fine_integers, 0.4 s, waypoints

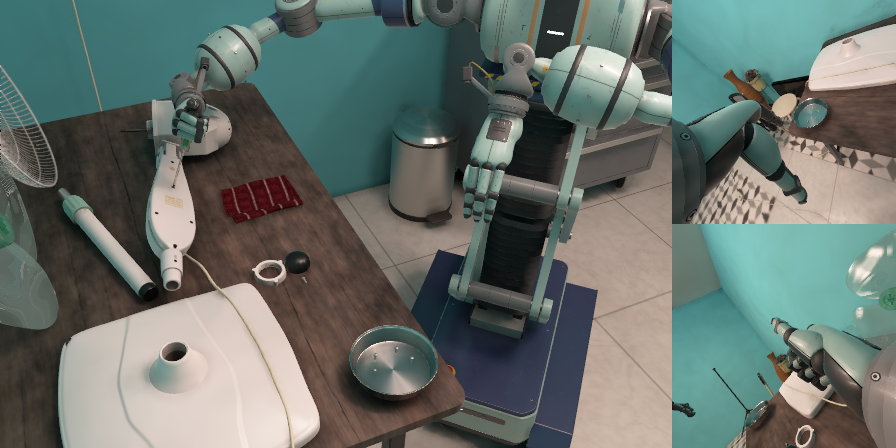R 502 -560 239, 29 94 -15, 92 -24 30, 0, tips 68 94 80, 22 39 60, 5 38 58, -12 34 51. L 517 -41 253, 0 0 -100, -100 0 0, 96, tips 15 12 123, 21 -106 124, 4 -106 125, -13 -107 122. Camera 1496 97 982, -71 -29 -64, -38 93 0
50223,-55979,23866,-14177,-14213,-15328,0,6802,9373,7990,2230,3924,6040,493,3757,5770,-1189,3432,5095,51693,-4080,25283,-22227,22180,-40,9600,1507,1198,12309,2109,-10569,12422,399,-10623,12529,-1252,-10686,12156

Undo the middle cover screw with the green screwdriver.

49669,-56040,23377,-13664,-14345,-14810,0,6421,9606,7987,2248,4383,5729,498,4335,5279,-1262,3900,4672,51730,-4174,25254,-22222,22175,-27,9600,1507,1198,12309,2109,-10569,12422,399,-10623,12529,-1252,-10686,12156
